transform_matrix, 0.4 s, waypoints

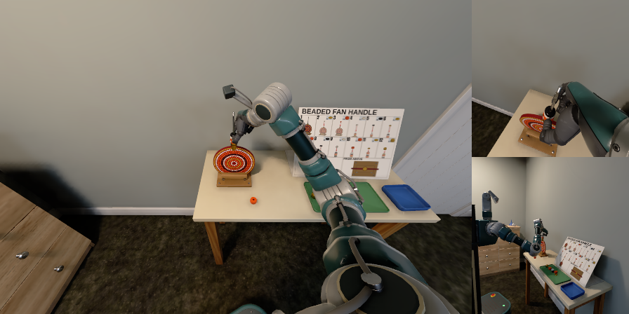R 560 -230 227, 19 38 -90, 90 -44 0, 22, tips 17 21 106, 17 72 107, 6 44 74, -10 41 66, -21 39 59. Base. Head -25 42. Camera 129 -39 556, 67 -31 -67, -42 -91 0
matrix: 0.402 0.896 0.191 0.560 0.810 -0.445 0.383 -0.230 0.428 0.001 -0.904 0.227; gripper: 0.022; thumb: 0.017 0.021 0.106; index: 0.017 0.072 0.107; middle: 0.006 0.044 0.074; ring: -0.010 0.041 0.066; little: -0.021 0.039 0.059
base: 0.000 0.000 0.000
head: -0.437 0.732

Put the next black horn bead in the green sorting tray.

matrix: 0.409 0.892 0.193 0.559 0.806 -0.453 0.382 -0.229 0.428 -0.001 -0.904 0.228; gripper: 0.014; thumb: 0.017 0.026 0.106; index: 0.017 0.065 0.107
base: 0.000 0.000 0.001
head: -0.435 0.733
